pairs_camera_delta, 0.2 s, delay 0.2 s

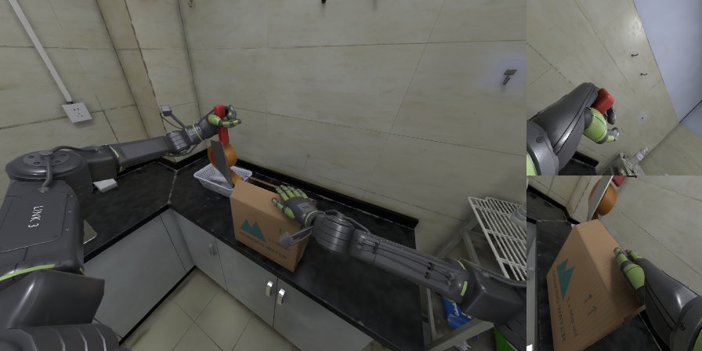R 84 142 584, -13 52 84, -28 -83 47, 31, tips 55 104 74, 26 144 96, 4 155 100, -18 144 98, -40 123 85. L -79 -200 562, 94 -2 -34, -21 76 -61, 0, tips 2 -20 123, 19 -31 90, 6 -38 66, -9 -33 63, -20 -33 61. Base. Head 23 34. Camera 1454, 0 -83 -56

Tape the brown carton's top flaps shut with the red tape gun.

R: position x=+0 y=+33 z=+21 rotation rx=-0.4 ry=+0.0 rz=+0.0 grip=-12 thumb thumb_x=+1 thumb_y=+0 thumb_z=+0 index index_x=+2 index_y=-1 index_z=+1 middle middle_x=+0 middle_y=-2 middle_z=+2 ring ring_x=+0 ring_y=+0 ring_z=+0 little little_x=+0 little_y=-1 little_z=+1 | L: position x=+14 y=+44 z=+19 rotation rx=-0.1 ry=-0.3 rz=+0.4 thumb thumb_x=+0 thumb_y=-1 thumb_z=+0 index index_x=+0 index_y=+0 index_z=+0 middle middle_x=+0 middle_y=-2 middle_z=-5 ring ring_x=+0 ring_y=-3 ring_z=-6 little little_x=+1 little_y=-1 little_z=-4 | base forward=+0 left=+0 turn_left=+0.0
